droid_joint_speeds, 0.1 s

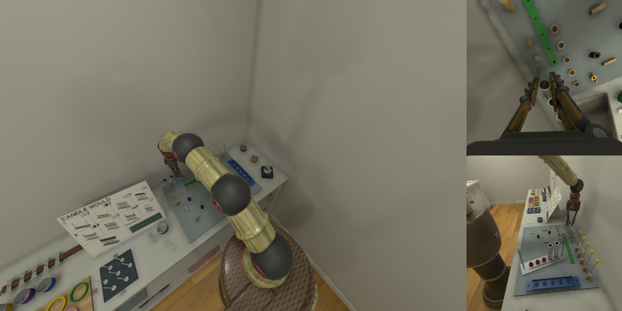R joints -6 53 21 57 0 49 -60, 776 79 130, 0 0 -100, -92 40 0, 25. Torso joints 426. Base. Camera 45 146 1054, 52 -39 -76, -60 -80 1

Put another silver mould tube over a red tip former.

[0.01, -0.09, 0.00, 0.05, 0.00, 0.04, -0.01, 0.85, 0.000, 0.000, 0.000, 0.00]
